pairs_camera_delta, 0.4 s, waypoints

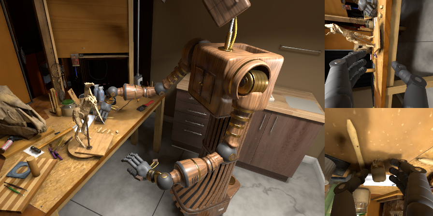R -462 72 1433, -49 79 36, 20 51 -84, 48, tips 0 -34 145, 23 34 146, 0 32 147, -23 32 147. L -177 294 1002, -81 -16 57, 10 91 40, 60, tips 0 39 145, 23 -38 147, 0 -38 147, -23 -38 147. Camera 844, 7 -86 -50

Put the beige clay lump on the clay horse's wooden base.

R: position x=+0 y=+1 z=+2 rotation rx=+0.2 ry=+0.0 rz=+0.0 grip=-14 thumb thumb_x=+0 thumb_y=+7 thumb_z=+0 index index_x=+0 index_y=-5 index_z=+0 middle middle_x=+0 middle_y=-8 middle_z=+0 ring ring_x=+0 ring_y=-8 ring_z=+0 | L: position x=+0 y=+0 z=+0 grip=+1 thumb thumb_x=+0 thumb_y=+0 thumb_z=+0 middle middle_x=+0 middle_y=+0 middle_z=+0 ring ring_x=+0 ring_y=+0 ring_z=+0
